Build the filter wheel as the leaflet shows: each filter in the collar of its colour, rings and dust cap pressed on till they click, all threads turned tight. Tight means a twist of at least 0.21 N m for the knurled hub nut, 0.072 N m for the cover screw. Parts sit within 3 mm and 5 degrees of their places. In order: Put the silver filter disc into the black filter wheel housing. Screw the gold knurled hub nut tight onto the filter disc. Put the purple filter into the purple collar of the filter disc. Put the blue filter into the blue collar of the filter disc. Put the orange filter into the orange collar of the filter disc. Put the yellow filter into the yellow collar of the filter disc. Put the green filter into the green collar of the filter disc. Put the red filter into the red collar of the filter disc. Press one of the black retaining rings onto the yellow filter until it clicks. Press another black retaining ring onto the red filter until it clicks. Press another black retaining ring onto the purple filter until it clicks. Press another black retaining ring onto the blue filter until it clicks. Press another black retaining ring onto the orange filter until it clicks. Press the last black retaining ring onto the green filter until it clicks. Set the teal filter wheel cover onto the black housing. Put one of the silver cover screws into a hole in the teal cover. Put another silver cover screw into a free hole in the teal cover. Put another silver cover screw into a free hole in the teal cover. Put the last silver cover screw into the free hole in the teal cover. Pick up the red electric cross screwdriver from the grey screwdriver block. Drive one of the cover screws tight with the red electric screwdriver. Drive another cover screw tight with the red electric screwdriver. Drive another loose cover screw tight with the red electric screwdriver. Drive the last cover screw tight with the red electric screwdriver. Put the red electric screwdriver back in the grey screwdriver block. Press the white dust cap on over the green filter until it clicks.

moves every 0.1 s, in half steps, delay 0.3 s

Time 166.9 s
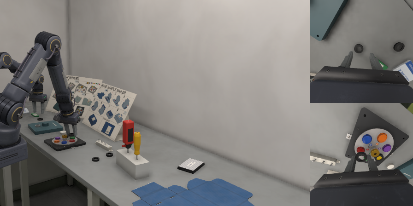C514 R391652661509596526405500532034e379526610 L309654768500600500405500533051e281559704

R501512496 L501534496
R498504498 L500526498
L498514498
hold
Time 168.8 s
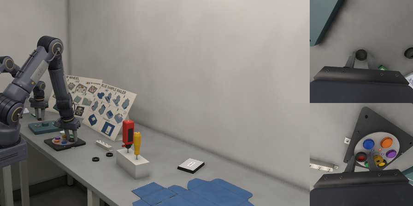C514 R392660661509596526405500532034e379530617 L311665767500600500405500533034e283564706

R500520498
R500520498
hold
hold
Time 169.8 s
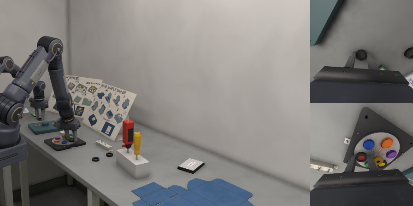C514 R392660661509596526405500532034e379530618 L311665767500600500405500533034e283565706

R498476498 L498480498
R498456498 L501464494
R500462498 L514448472
R503476497500500500511 L530442445
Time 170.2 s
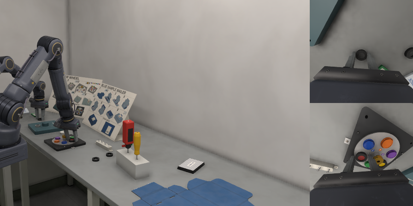C514 R392660661509596526405500532040e379530617 L311665767500600500405500533034e283564706

R515480489496510501500 L545450424
R531474478493520503500 L552462411
R555478465491528504500 L552470407
R574490450491532506500 L553472403
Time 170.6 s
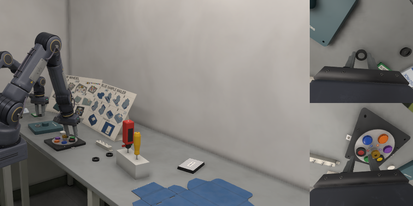C514 R392653660509596526405500532040e379526611 L314655762500600500405500533034e284555702

R586500443490534508500 L553476403
R593506440490536508500 L556478401
R593508440491536506500 L555480403
R590510441491534506500 L555484405
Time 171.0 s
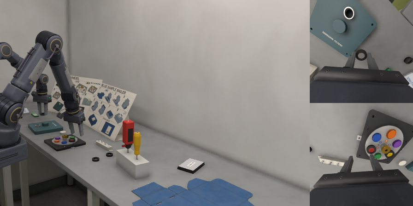C514 R402649654510598519413500549051e383525604 L325649743500600500405500533034e288543692

R593510440490534508500 L554488401
R593510440492534510500 L554494401
R588508443492534509500 L553500403
R585508445492534509500 L555504403
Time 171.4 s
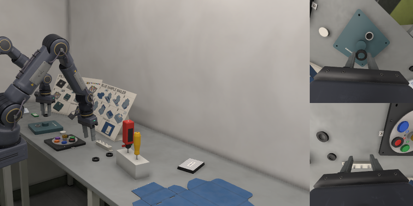C514 R421651642508599509428500569051e392528598 L337645723500600500405500533034e293535682

R567506455494526507500 L555508405
R547504469497518505500 L553512405
R524500485498510502500 L553514403
L551514403
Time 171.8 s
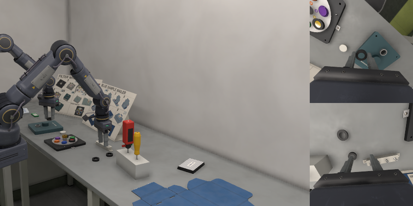C514 R441653630502600502447500585051e401535595 L349644703500600500405500533034e300532672

L551514406
L550516408
L540518429500498498500
L527518451
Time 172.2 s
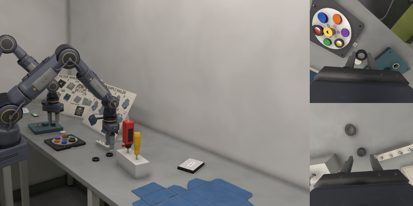C514 R448654626500600500455500589051e404538594 L360647683500600500405500532034e309533662

L511510476
hold
hold
hold
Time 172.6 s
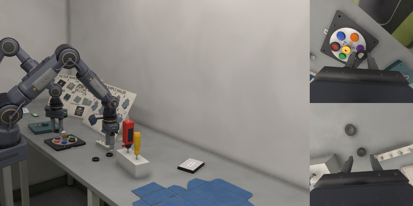C514 R447654626500600500455500589051e404537594 L369651668500600501405500532034e317535654

hold
hold
L496500501
hold
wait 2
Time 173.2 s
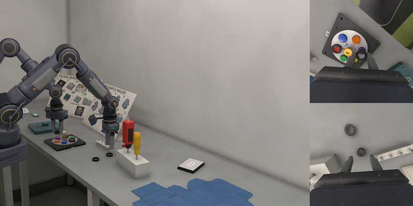C514 R447654626500600500455500589051e404537594 L370652667500600500405500532034e317536653

R498514498 L498516500
R497532497 L498532500
R496542499 L498536502
R498538500 L496524499500502500500
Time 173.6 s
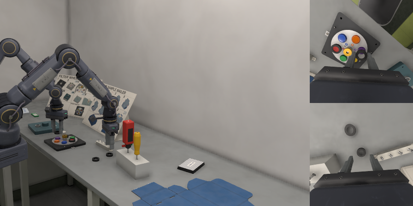C514 R447654626500600500455500589051e404537594 L370652667500600500405500532034e317536653

R498530500 L496512499
R496524499 L496504499500500500500
R498514500
L498498500
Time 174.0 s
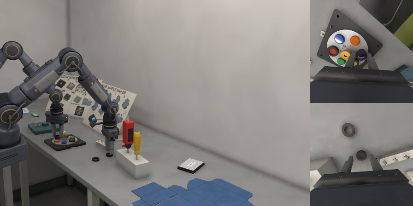C514 R447661626500600500455500589051e407542596 L370658667500600500405500532034e320539654

hold
hold
hold
hold
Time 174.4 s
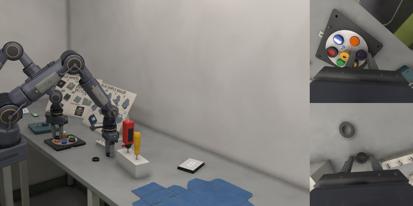C514 R447665626500600500455500589051e408544597 L369659667500600500405500532034e321540654

R496498499500500500473 L498502500
L498504500
L496504499
R498496500 L498504500
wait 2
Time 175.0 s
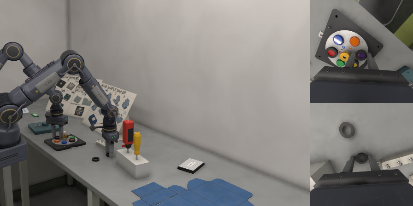C514 R447665625500600500455500589036e408544597 L369660667500600500405500532034e321540654

hold
L496506499
L496512499
L496516499
L496520499
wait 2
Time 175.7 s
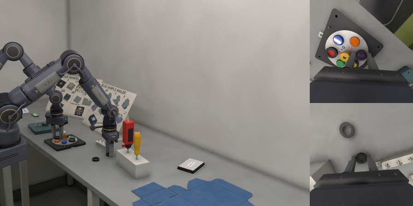C514 R447665625500600500455500589034e408544597 L369660667500600500405500532034e321540654

L498508500
L498500500500500500510
L498498500500500500506
hold
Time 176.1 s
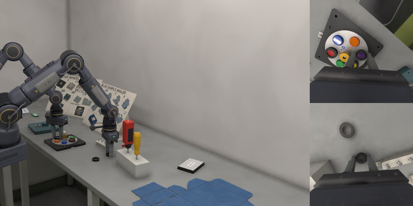C514 R447665625500600500455500589034e408544598 L369660667500600500405500532034e321541655

hold
hold
hold
R498496500 L496494499
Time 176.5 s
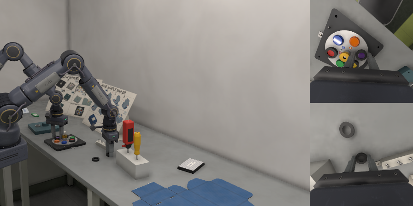C514 R447665625500600500455500589034e408544597 L369660667500600500405500532040e321540654

R498482500 L496476499
R494462501 L498458500
R476440509500506500500 L498460500
R453430519500510500500 L493476503500500500511
R426444529500514500500 L480474518500502500500
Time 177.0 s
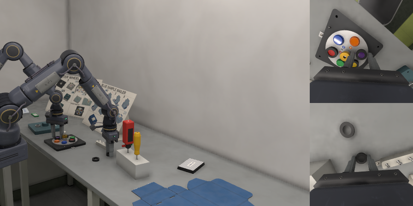C514 R447664625500600500455500589034e408543597 L369658667500600500405500532040e320539654

R407468535500512500500e456460507 L463466537500504500500
R395486541500512500500 L444470562500506500500
R393494543500512500500 L428482577500506500500
R393498543500512500500 L422494586500506500500
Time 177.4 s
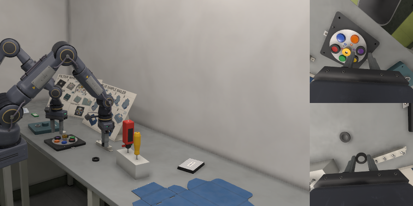C514 R439652629500600500460500592034e399533596 L368651668500600500405500533040e316535654

R393498543500510500500 L422498586500506500500
R393498541500510500500 L422502586500506500500
R393498543500510500500 L420502587500506500500
R395500541502512500500 L423502584500506500500
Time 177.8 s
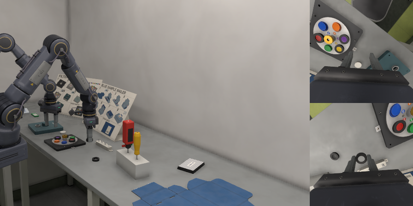C514 R417650638500600500468500595034e390528601 L355647683500600500407500537051e306530663

R398504540502510502500 L421504585502506500500
R418508532500508502500 L421504585502506500500
R444510521500506500500 L423506584500506500500
R471506510 L424504586500506500500
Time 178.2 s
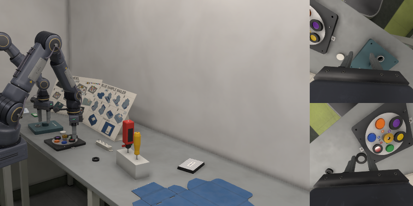C514 R395650647501600500476500597034e379525608 L339648701500600500409500541051e295530673

R489502502 L425506584500506500500
L422506586502506500500
L423506582502506500500
L422504586500506500500
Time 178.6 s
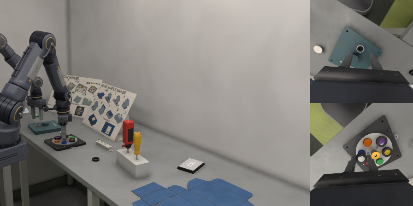C514 R382652652501600500480500598034e372525615 L323649719500600500411500545051e285532683

R500498498 L425504584500506500500
L425506582500506500500
L423506584502506500500
L423506584502506500500
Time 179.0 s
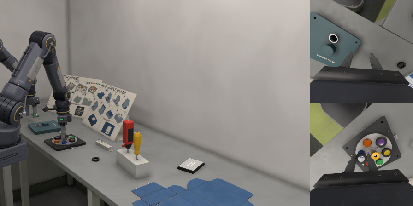C514 R382652652500600500480500598034e372525615 L306651737500600500413500549051e275537691

L425504582502506500500
L423504584500506500500
L428504579500506500500
L439504567
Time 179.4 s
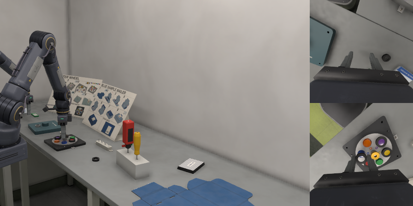C514 R382652652500600500480500598034e372525614 L291652755500600500415500553051e267544698

L457502546502504500500
L479500522
L493498505
hold
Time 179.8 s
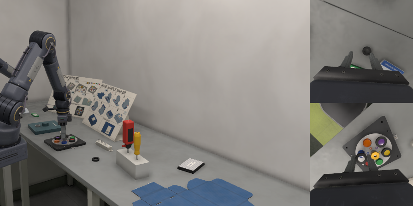C514 R382652652500600500480500598034e372525614 L276653772500600499417501556051e261555705

hold
hold
L500498498
hold
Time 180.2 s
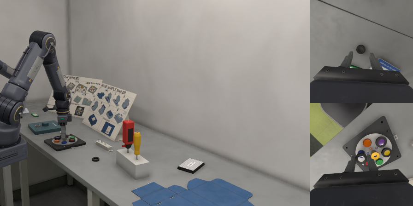C514 R382652652500600500480500598034e372525615 L273654775500600500418500557051e260558707

R502500498
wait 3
R501518496 L501514496
R500534498 L501530496
R502536498 L501540496
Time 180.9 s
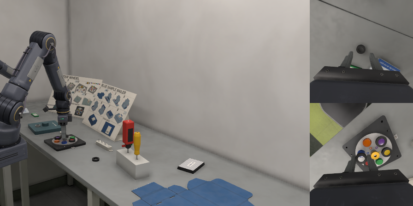C514 R382652652500600500480500598034e372525615 L273654775500600500418500557051e260558707

R502526498 L500536498
R500514498 L499532496
R498504498 L499524496
hold
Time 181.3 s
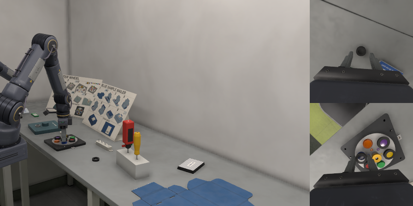C514 R383657652500600500480500598034e373528619 L273659775500600500418500557051e261560708

L500502498
hold
hold
hold
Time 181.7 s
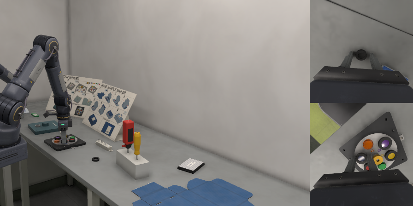C514 R383659652500600500480500598034e374529620 L273665775500600500418500557051e261564709

hold
L501496496
L503496495
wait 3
R500502498 L498498498500500500473
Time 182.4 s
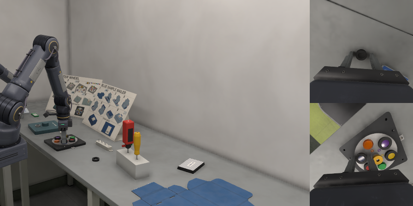C514 R383659652500600500480500598034e374529620 L273665774500600500418500557051e261563709

R500504498
R500506498
R500506498
hold
hold
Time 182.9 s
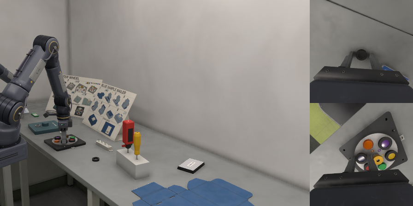C514 R383660652500600500480500598034e374530621 L273665774500600500418500557044e261563709

hold
R500508498
R500514498
R500518498
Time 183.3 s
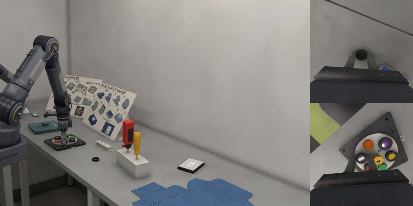C514 R382660652500600500480500598034e374530621 L273665774500600500418500557034e261564709

R500522498
hold
L502498498
hold
hold
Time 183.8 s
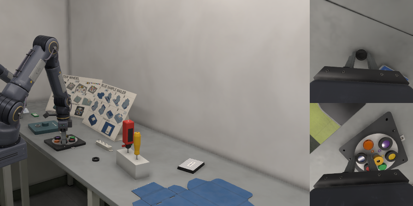C514 R383660652501600501480499598034e374530621 L273665774500600500418500557034e261564709

R500510498
R500502498498502502510
R500500498498502502506
hold
R500500498
hold
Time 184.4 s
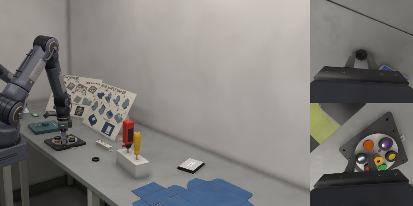C514 R383660652500600501479499598034e374530621 L273665774500600500418500557034e261564709

hold
R500498500 L500496498
R500478500 L500480498
R500458498 L501462494500502500500
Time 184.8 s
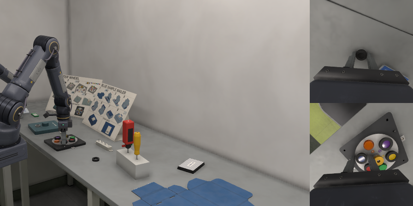C514 R382660652500600500480500598040e374530621 L273665774500600500418500557034e261564709

R501462496 L510442484500514500500
R504478493500502500511 L523436468500528500500
R518476481500504500500 L544444448500536500500
R536468467500506500500 L558464429500540500500
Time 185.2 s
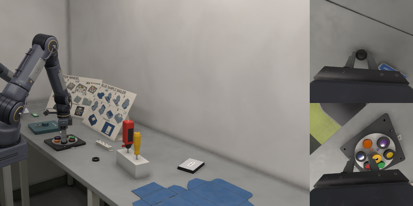C514 R382656652500600500480500598040e373527618 L273661774500600500418500558034e261561708

R558472449500508500500 L567482416500538500500
R573482436500508500500 L572490409500538500500
R581494427500508500500 L575496408500538500500
R583498428500508500500 L577498408500538500500
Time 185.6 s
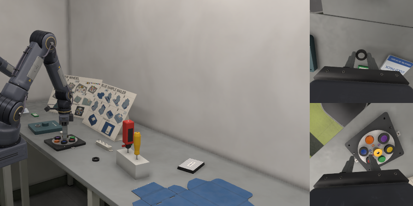C514 R386650649500600500482500598051e374524611 L281651765500600500434500575034e261549702

R585498428500508500500 L575500408500538500500
R582498430500508500500 L572498409498536500500
R580500429500508500500 L572498409498536500500
R580502429500508498500 L574498409500536500500
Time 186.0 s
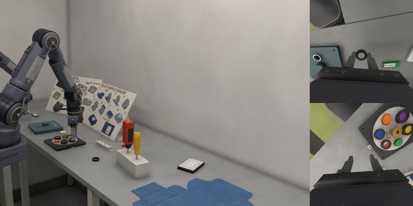C514 R402648635500600500488500599051e381522600 L297650746500600500457500590034e265540695

R578508431500508498500 L572500409500536500500
R575514434500510500500 L573500407500536500500
R556524450500508500500 L572500409500536500500
R531528470 L572498409500538500500
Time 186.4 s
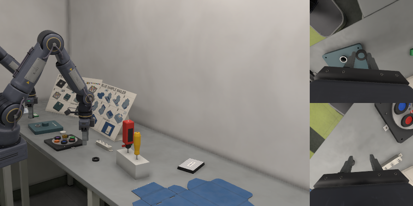C514 R419648621500600500494500600051e388524591 L312649728500600500482500598034e272535690

R511518488498502498500 L572498411498536500500
L572500409498536500500
R498498500 L570500413500536498500
L570498411500536498500
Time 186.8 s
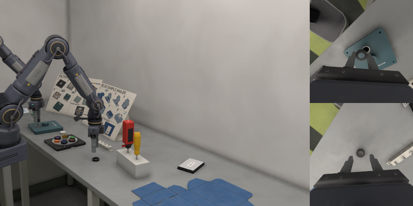C514 R432653610499600501499499600051e395528588 L328650709500600501509499600034e281533685

L572498409498536500500
L572500411498536500500
L572500409500538500500
L570498411500536498500
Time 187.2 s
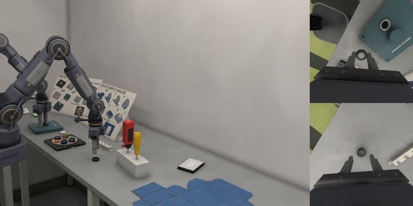C514 R432654610500600500500500600051e396528589 L343649690500600500535500594034e291533680

L570500411500536498500
L567502414500536500500
L556508430500530500500
L539510451498520498500
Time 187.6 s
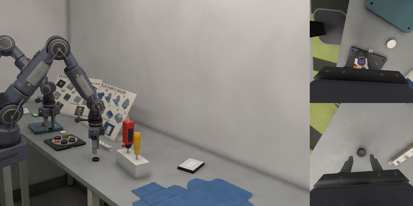C514 R432654610500600500500500600051e396528589 L359650671500600500559500581034e303536674

L518508475498510498500
hold
hold
hold
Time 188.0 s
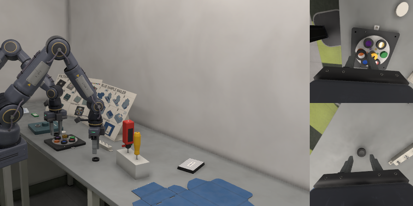C514 R432654610500600500500500600051e396528589 L371651656500600500574500567034e314540669

L498498500
hold
R496498501 L496500501
L496500501
hold
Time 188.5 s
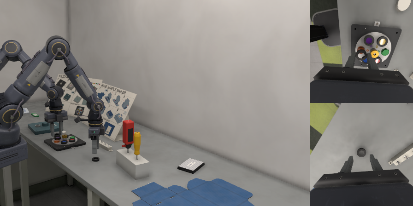C514 R432654610500600500500500600051e396528589 L372651656500600500575500566034e314541668

hold
R498514500 L498516498
R498532500 L498532498
R500540498 L498534500
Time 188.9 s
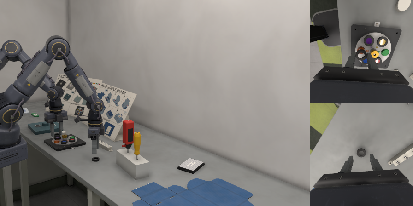C514 R432654610500600500500500600051e396528589 L372652656500600500575500566034e314541669

R500538498 L496526499
R498532500 L496514499
R496524499502500500500
R496512499
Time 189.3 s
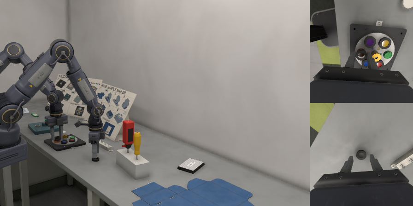C514 R432660610500600500500500600051e399532592 L372657656500600500575500566034e317544669

R498504500500500500500
hold
L498498500
R496498499500500500473
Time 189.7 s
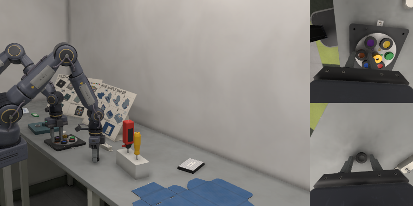C514 R432665610500600501500499600051e402535593 L372659655500600500575500566034e317545669

L498500500
L496504499
L496506501
L496506501
R498498500
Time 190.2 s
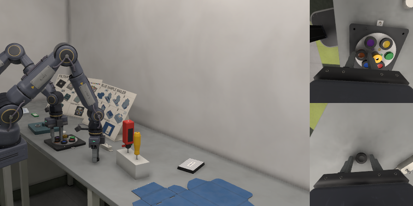C514 R432665610500600500500500600050e402535593 L372659655500600500575500566034e317545669

hold
hold
L496490501
L496474501
L498462500
